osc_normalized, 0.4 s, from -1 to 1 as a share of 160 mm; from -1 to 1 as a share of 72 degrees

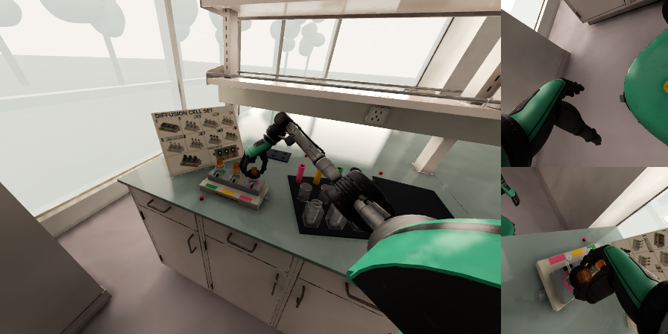R 571 -367 965, 0 -1 -100, 33 94 -1, 47, tips 15 15 124, 24 77 125, 6 77 126, -10 40 66, -21 39 59. L 131 312 419, -13 16 -98, -99 7 14, 96, tips 15 12 123, 21 -106 124, 4 -106 125, -13 -107 122, -28 -104 102. Base. Head -32 28. Camera 122 -48 1343, 70 -47 -54, -53 -85 5

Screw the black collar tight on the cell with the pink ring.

[0.001, 0.000, -0.004, 0.001, 0.004, -0.621, 0.38, 0.014, 0.124, -0.030, -0.002, -0.074, -0.009, 0.001, -0.071, -0.019, 0.001, -0.001, -0.026, 0.005, 0.002, -0.019, 0.000, 0.000, 0.000, 0.000, 0.000, 0.000, -1.00, 0.000, 0.000, 0.000, 0.000, 0.000, 0.000, 0.000, 0.000, 0.000, 0.000, 0.000, 0.000, 0.000, 0.000, 0.000, 0.000, 0.000, 0.000, 0.000, 0.000]
